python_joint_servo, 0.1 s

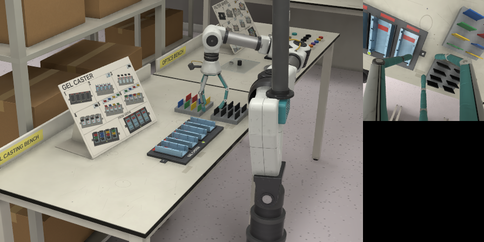R joints 92 101 -76 115 -85 101 -57, 324 -472 985, 0 0 -100, -32 -95 0, 73, tips 0 -43 200, 37 21 200, -37 22 199. Torso joints 311. Base. Camera -172 1802 1953, 24 -88 -41, -96 -27 1
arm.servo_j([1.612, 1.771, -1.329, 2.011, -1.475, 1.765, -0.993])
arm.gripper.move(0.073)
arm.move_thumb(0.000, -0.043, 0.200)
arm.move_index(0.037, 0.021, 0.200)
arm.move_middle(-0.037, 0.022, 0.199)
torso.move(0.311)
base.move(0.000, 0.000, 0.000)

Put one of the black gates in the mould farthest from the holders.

arm.servo_j([1.602, 1.811, -1.319, 1.971, -1.487, 1.767, -0.676])
arm.gripper.move(0.053)
arm.move_thumb(0.000, -0.031, 0.200)
arm.move_index(0.027, 0.015, 0.200)
arm.move_middle(-0.027, 0.016, 0.199)
torso.move(0.309)
